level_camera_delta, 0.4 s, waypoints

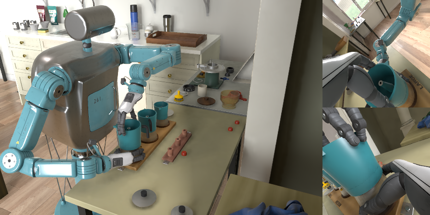R -144 696 1018, 18 31 93, 98 0 -19, 85, tips 16 -3 125, 24 97 127, 7 98 126. L -146 576 1022, 0 100 1, 40 -1 92, 95, tips 14 12 123, 21 -98 126, 3 -97 125. Base. Camera 740, -1 44 90, 100 2 0

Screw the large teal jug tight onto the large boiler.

R500500500499500500486t500541498i499482502m499475499 L499502503500587501485t500454503i499525502m501518499 B500500500
